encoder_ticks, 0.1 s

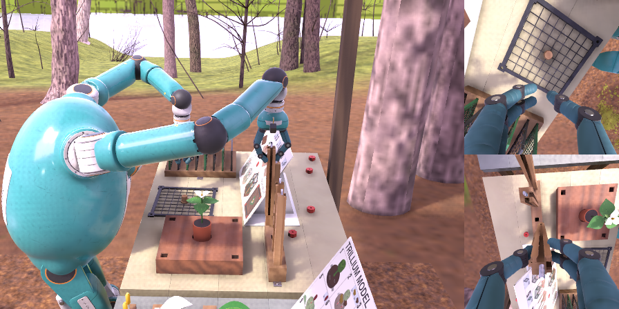R joints 107 61 -69 74 -79 105 58, 544 -251 321, 0 -1 -100, -94 34 0, 18, tips 0 -18 145, 12 17 146, -12 17 146. L joints 95 70 -80 125 -85 79 -100, 377 178 144, -1 -1 -100, -100 -10 1, 15, tips 0 17 146, 12 -15 147, -12 -15 147. Torso joints 469. Base. Camera -59 -1603 974, 31 86 -40, 95 -33 2
3266,2746,1259,2896,1152,3243,2713,18,0,-18,145,12,17,146,-12,17,146,3133,2844,1133,3467,1078,2948,916,15,0,17,146,12,-15,147,-12,-15,147,469,0,0,2048

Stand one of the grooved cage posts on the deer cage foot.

3316,2734,1218,2971,1211,3224,2811,3,0,5,134,12,-1,139,-12,-1,139,3130,2842,1131,3464,1076,2946,915,15,0,17,146,12,-16,147,-12,-16,147,470,0,0,2048
